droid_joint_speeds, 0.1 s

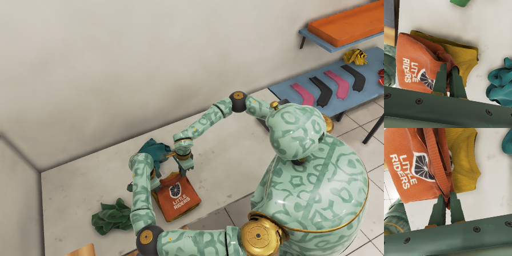R joints 99 4 -101 78 -111 84 -17, 495 62 928, 2 15 -99, 92 -39 -4, 10. L joints 87 34 -82 82 121 -109 -31, 546 187 930, -7 -8 -99, 92 -39 -3, 7. Torso joints 311. Base. Camera 68 488 1914, 41 -51 -75, -82 -57 -6

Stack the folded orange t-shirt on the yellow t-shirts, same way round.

[-0.12, -0.03, -0.05, -0.22, 0.00, -0.09, -0.15, 0.94, -0.11, -0.18, 0.02, -0.29, -0.15, 0.10, -0.17, 0.94, 0.000, 0.000, 0.000, 0.00]
